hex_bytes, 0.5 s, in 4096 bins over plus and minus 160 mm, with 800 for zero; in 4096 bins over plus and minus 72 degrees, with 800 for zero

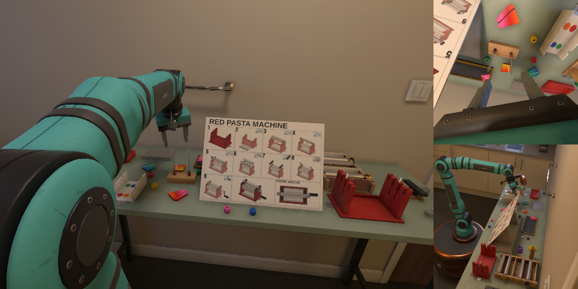R -140 317 743, -1 94 33, -93 12 -36, 63. Base. Camera 1343, 1 41 91, 100 -3 0

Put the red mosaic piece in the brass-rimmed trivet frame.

AC59B099771C82E3F36CE800800800
